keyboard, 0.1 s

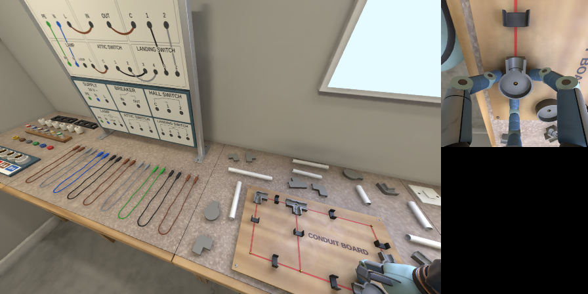R 384 516 33, 0 100 -1, 74 1 67, 50, tips 0 -31 146, 30 17 146, -30 17 146. Base. Camera 543, 0 65 76, 100 0 0

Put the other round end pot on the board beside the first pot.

> r1 x14 thumb 0 -4 1 index 6 3 2 middle -6 3 2
